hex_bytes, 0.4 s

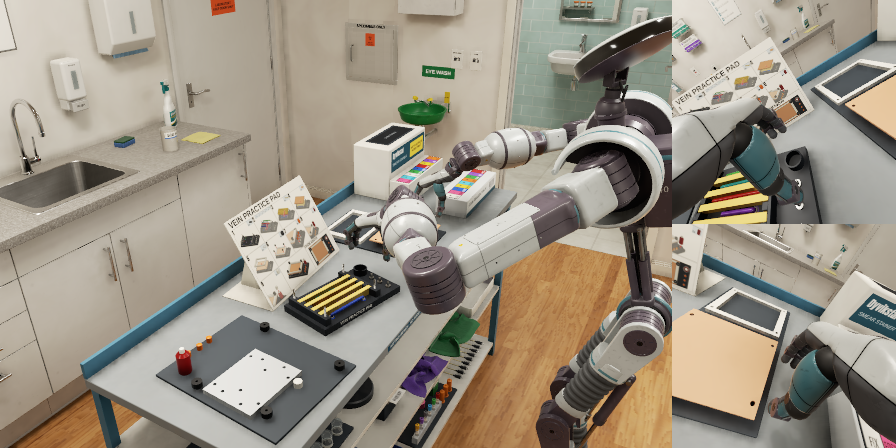R 319 949 2034, -9 99 -14, -80 1 60, 70, tips 22 13 153, 30 103 155, 6 103 155. L 82 903 1655, -5 99 13, 83 11 -55, 100, tips 21 3 153, 34 -118 155, 9 -118 154. Base. Camera 1023, -1 44 90, 100 3 0

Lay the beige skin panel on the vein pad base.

80080080080080080068F800800800800800800800800800AEB78B84F7A680C780293800800800800800800800800800800800800
